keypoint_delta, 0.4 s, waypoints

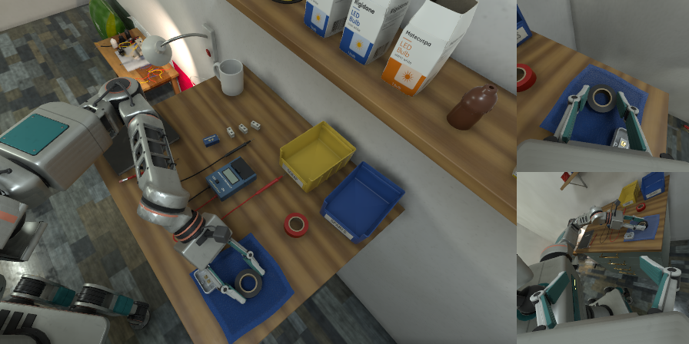R -279 399 -178, 9 49 87, 84 43 -33, 144. L -13 658 103, 60 67 -43, -59 0 -81, 59. Camera 689, 2 86 51, 100 -2 0

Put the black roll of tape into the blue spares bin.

L505484503504500504498500497
